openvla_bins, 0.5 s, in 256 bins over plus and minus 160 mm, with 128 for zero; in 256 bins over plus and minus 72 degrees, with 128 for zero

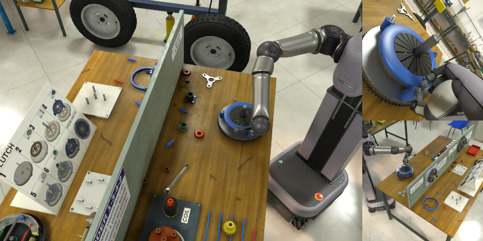R 308 45 1464, 1 59 81, 23 -79 57, 4, tips 14 26 90, 16 48 91, 5 37 58, -8 35 52. Base. Camera 1244, 0 -63 -78

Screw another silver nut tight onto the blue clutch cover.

128 130 127 128 191 206 0 128 129 127 129 126 127 128 128 126 128 129 125 128 128 128
